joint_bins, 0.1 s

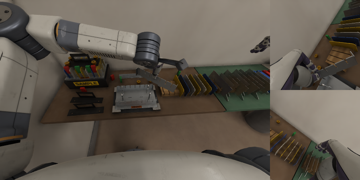R joints -45 84 92 109 93 -100 13, 378 -499 299, 0 0 -100, 100 0 0, 96, tips 15 -12 123, 21 106 124, 4 106 125, -13 107 122, -28 104 102. L joints 110 10 -95 110 67 -68 77, 457 -130 163, 7 -5 -100, -84 53 -9, 0, tips 15 -40 124, 17 -51 126, 7 -45 63, -10 -42 57, -22 -42 52. Torso joints 621. Base. Head -4 52. Camera 126 -5 476, 62 -4 -78, -7 -100 0

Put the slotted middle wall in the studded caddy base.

128 128 128 128 128 128 128 255 128 128 128 128 128 128 128 128 128 128 128 128 128 128 128 131 130 128 136 129 113 150 0 128 128 128 128 128 128 128 128 128 128 128 128 128 128 128 128 128 128 128 128 128
